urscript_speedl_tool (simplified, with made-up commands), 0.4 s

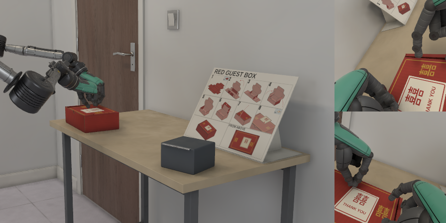R -304 291 1703, 3 90 43, 83 -26 49, 11, tips 16 43 124, 21 93 125, 7 45 63, -10 43 56, -21 41 51. L -301 305 1833, 6 100 -6, -98 7 16, 0, tips 14 -44 123, 19 -51 125, 5 -47 124, -10 -43 56, -22 -41 51. Base. Camera 1146, 0 18 98, 100 -1 0

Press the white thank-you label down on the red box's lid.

right: speedl(in_tool([-0.046, 0.021, 0.031, 0.56, 0.19, -0.08]), a=5)
right: rq_move(225)
right: set_thumb([0.000, 0.000, 0.000])
right: set_index([0.000, 0.000, 0.000])
right: set_middle([0.000, 0.000, 0.000])
right: set_ring([0.000, 0.000, 0.000])
right: set_little([0.000, 0.000, 0.000])
left: speedl(in_tool([-0.001, -0.001, 0.000, 0.00, 0.00, 0.00]), a=5)
left: rq_move(255)
left: set_thumb([-0.007, 0.044, 0.020])
left: set_index([0.006, -0.022, 0.010])
left: set_middle([-0.001, -0.020, 0.012])
left: set_ring([0.000, -0.002, -0.005])
left: set_little([-0.001, -0.003, -0.005])
set_base([0.000, 0.000, 0.000])
